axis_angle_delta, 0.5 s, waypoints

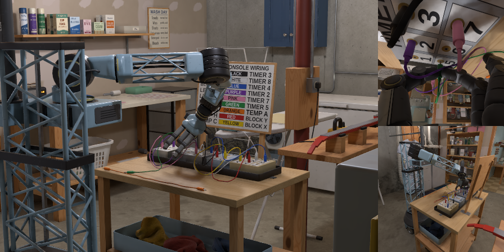R 740 -8 84, -1 58 -81, -100 -5 -2, 4, tips 0 -16 159, 30 94 177, 0 11 161, -30 94 177. Base. Camera -1437 -1426 607, 83 53 -16, 53 -85 -1

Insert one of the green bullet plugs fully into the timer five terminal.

position: 0.0 -0.1 -0.7; rotation: -0.60 0.24 -0.76 0.1; gripper: 0.0; thumb: 0.0 2.2 -1.6; index: 0.0 0.0 0.0; middle: 0.0 -3.4 -2.7; ring: 0.0 0.1 -0.1
base: 0.0 0.0 0.0
